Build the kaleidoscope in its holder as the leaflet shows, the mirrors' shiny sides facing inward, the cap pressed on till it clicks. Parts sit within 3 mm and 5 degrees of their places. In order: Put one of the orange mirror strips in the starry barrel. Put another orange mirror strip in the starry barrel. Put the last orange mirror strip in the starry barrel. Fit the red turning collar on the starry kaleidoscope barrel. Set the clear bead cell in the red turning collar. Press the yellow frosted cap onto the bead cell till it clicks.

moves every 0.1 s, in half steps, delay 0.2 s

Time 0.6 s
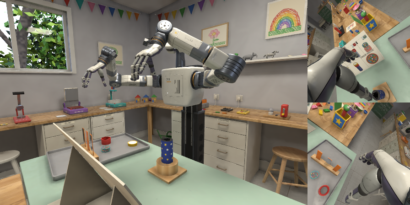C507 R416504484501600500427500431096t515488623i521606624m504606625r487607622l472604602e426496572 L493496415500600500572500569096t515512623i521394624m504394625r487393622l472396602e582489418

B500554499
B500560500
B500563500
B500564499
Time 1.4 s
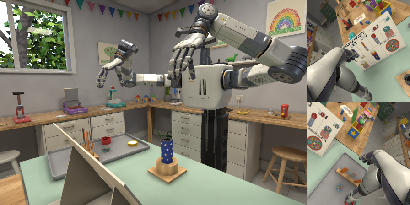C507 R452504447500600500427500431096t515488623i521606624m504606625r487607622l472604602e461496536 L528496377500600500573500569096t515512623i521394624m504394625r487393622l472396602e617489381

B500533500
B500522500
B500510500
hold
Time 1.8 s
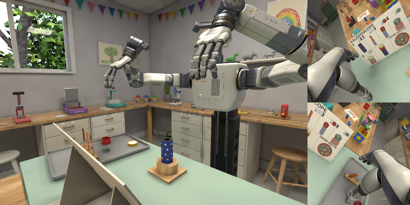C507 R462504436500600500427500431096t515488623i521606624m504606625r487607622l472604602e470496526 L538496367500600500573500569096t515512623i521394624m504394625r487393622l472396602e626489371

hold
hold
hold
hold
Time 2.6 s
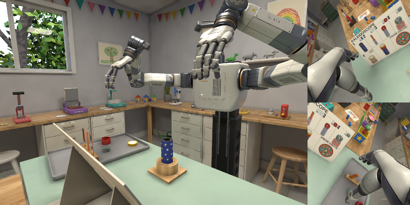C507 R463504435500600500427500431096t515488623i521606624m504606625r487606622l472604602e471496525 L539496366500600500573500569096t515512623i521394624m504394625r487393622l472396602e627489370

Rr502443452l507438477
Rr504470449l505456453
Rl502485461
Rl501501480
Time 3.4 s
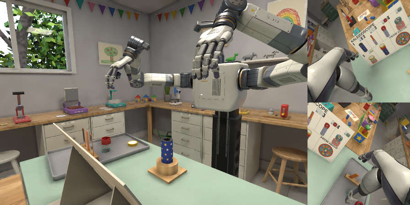C507 R462504436500600500427500431096t515488623i523605625m506606625r490540567l479539561e471496525 L539496367500600500573500569096t515512623i521394624m504394625r487393622l472396602e627489370

R457544503t500512500i501489500m500488500 L534500497500520500500
R443558502500502500500t500512500i501488500m500488500 L543500497500528500500
R433566502500504500500t500512500i500488500m500488500 L547500493500534500500
R429570503500504500500t500511500i500488500m500488500 L547500493500536500500
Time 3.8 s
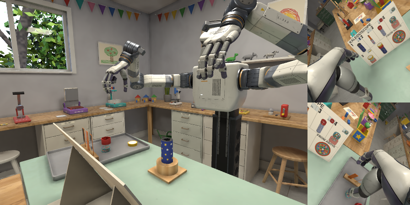C507 R456511436501600500427501432066t515506624i524585625m506589625r490540566l479539560e471499527 L544496366500600500580500560096t515512623i521394624m504394625r487393622l472396602e632491369

R427572505498506501500t500510500i500488500m501488500 L546500495500538500500
R427572505498506501500t500509500i500493500m501488500 L544500496500536500500
R427572505t500510500i500494500m500495500 L543500495502536499500
R430574502500504500500t500503500m500494500e503524500 L543500495502536499500
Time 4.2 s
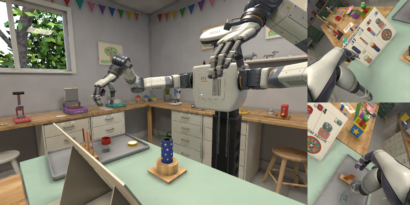C507 R438528437501600500424500435034t515521625i524569625m507571626r490540566l479539559e471508530 L555496365500600499594500533096t515512623i521394624m504394625r487393622l472396602e646495370

R436578503501506502500t500504500e503522497 L546500495501536502500
R446582502t500504499i499497499m500497499e504524499 L547500493500536500500
R462582502498504501500t500502500i499500500m500499500 L547500493500534500500
R476574503t500501500 L541500496502528499500
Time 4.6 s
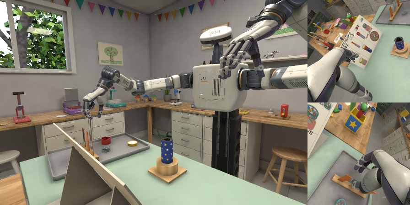C507 R425544438500600501422501437023t515527624i524565625m507565625r490540566l479539559e472513529 L565496364500600499600500507096t515512623i521394624m504394625r487393622l472396602e653497371

R487556501i501501500 L531500497502520499500
R494534500i501500500 L520500499500512500500
L510500499
R502502499
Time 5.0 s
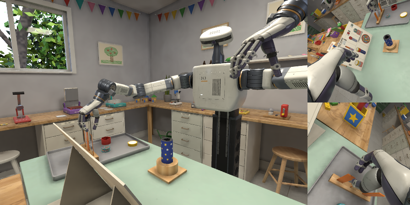C507 R421556438501600500421501438022t515528624i524565625m507565626r490540566l479539559e473517529 L571496363500600500600500492096t515512623i521394624m504394625r487393622l472396602e657498372

hold
hold
R500510500
R500522500
R500534500
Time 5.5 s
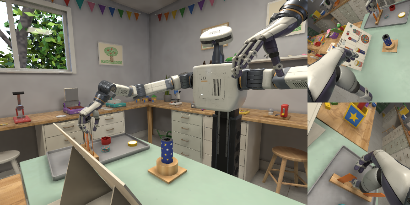C507 R421557438500600500421500438022t515528624i524565625m507565626r490540566l479539559e473519529 L572496363500600500600500491096t515512623i521394624m504394625r487393622l472396602e658498373

R500538500
R500532500
R500524500
hold
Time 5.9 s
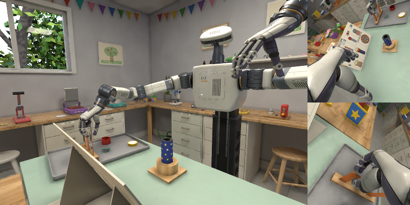C507 R422563438500600500421500438022t515528624i524565625m507565626r490540566l479539559e473521529 L572496363500600500600500491096t515512623i521394624m504394625r487393622l472396602e658498372

hold
R500500500
hold
Rt500505500i500495500m500494500
hold
Rt500505500i500495500m500494500
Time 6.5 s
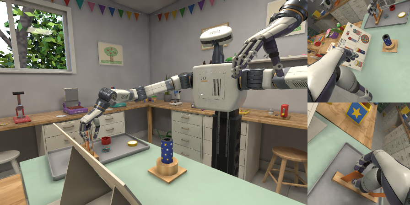C507 R422566438500600500421500438022t515528624i524565625m507565626r490540566l479539559e474522529 L572496363500600500600500491096t515512623i521394624m504394625r487393622l472396602e658498372

Rt500504500i500495500m500494500
Rt500504500i500495500m500494500
Rt500504500i500494500m500494500
Rt500505500i500494500m500495500
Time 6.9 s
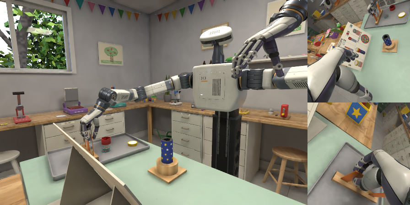C507 R422566438500600500421500438008t515534624i524558626m507556626r490540566l479539559e474522529 L572496363500600500600500491096t515512623i521394624m504394625r487393622l472396602e658498372

Rt500505500i500495500
Rt500507497i499496498m499495497
Rt502523490i497490495m498489493r500500498l500500498
Rt505536480i495484491m498482488r500500497
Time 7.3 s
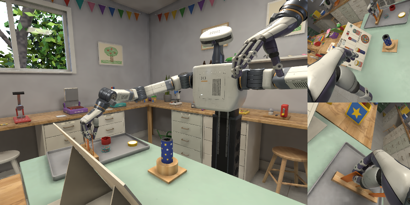C507 R422566438500600500421500438000t515537625i525553626m507552626r490540566l479539559e474522529 L572496363500600500600500491096t515512623i521394624m504394625r487393622l472396602e658498372

Rt506538478i495482491m499481488r500500497l501500497
R500498500i495482491r500500497
R500490500r500500497l501501498
R500478500i496481490r500500497l500500498
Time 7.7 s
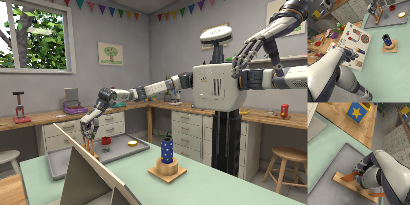C507 R422566438500600500421500438000t515540624i523552625m506551625r490540563l479539557e474522529 L572496363500600500600500491096t515512623i521394624m504394625r487393622l472396602e658498372

R500458500500502500500r500500497l500500498
R503438500500504500500
R511418498497510500500r500501497l500501498
R524406495496518498500e493460498
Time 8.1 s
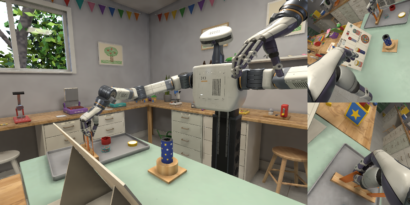C507 R421560438500600500421500439000t515540623i523552625m506551625r490540559l479540554e473519529 L572496363500600500600500491096t515512623i521394624m504394625r487393622l472396602e658498372

R549414489495522497500
R572428482495526497500t505536479r499501499l500501499
R592448478493528498500
R602466475492530497500
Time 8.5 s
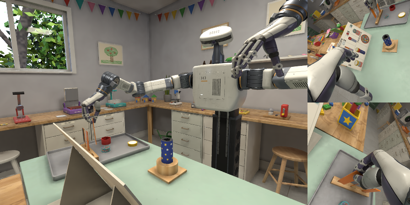C507 R427544437501600497415499448000t515540623i524552625m506551625r490541557l479541552e472514529 L572496363500600500600500491096t515512623i521394624m504394625r487393622l472396602e658498373

R608478475492532497500r500502499l500501499
R610482474492532497500e506496455
R611484472492532499500
R612482474492532499500
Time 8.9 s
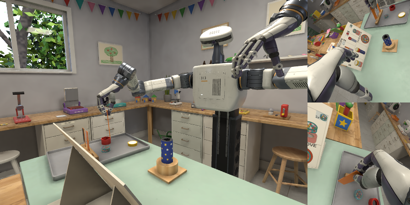C507 R450534431501599489404497471000t515540623i524552625m506551625r490543556l478542551e473513522 L572496363500600500600500491096t515512623i521394624m504394625r487393622l472396602e658498372

R612482474492532499500e516486430
R611482472492532499500e518464429
R613482471492532499500e521434426
R613482471493530501500e528402425 Le501500502
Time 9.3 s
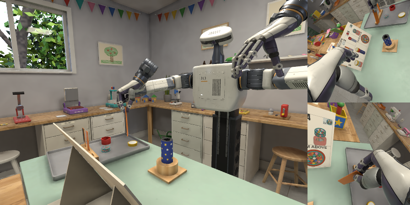C507 R473530425497598482400496494000t515540623i524552625m506551625r490543556l478542551e476509508 L572496363500600500600500491096t515512623i521394624m504394625r487393622l472396602e658498372

R611482472493530501500e539382426
R611482475493528501500e554386424
R602486477496526501500e560408429
R591496479496522501500e564430434
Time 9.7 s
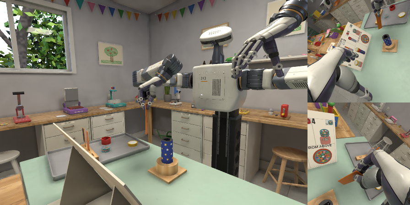C507 R497526419491597477402495517000t515540623i524552625m506551625r490543556l478542551e483487493 L572496363500600500600500491096t515512623i521394624m504394625r487393622l472396602e658498373

R568510484496516501500e552452453
R545520488497510500500e538472467
R522520494e521486482
R507514499e509490495
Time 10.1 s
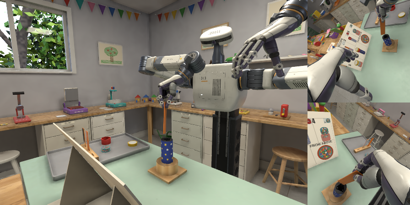C507 R513526415486596476405494530000t515540623i524552625m506551625r490543556l478542551e493477483 L572496363500600500600500491096t515512623i521394624m504394625r487393622l472396602e658498373

Re503492500
R500502500
hold
hold
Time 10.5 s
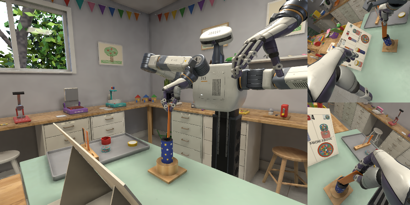C507 R515529414486596475406494532000t515540623i524552625m506551625r490543556l478542551e496475481 L572496363500600500600500491096t515512623i521394624m504394625r487393622l472396602e658498373

hold
R500502500503496503500e506492498
R502506499504492507500e509484498
R502508499e510482499
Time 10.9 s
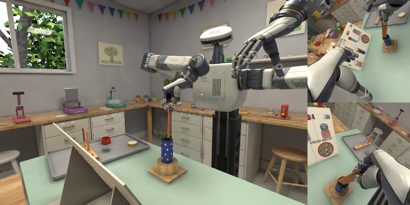C507 R515529414486596476405494532000t515540623i524552625m506551625r490543556l478542551e496475481 L572496363500600500600500491096t515512623i521394624m504394625r487393622l472396602e658498373

R502508499e508484501
R500508500e506486500
R500508500e507486499
R504506499e509486498
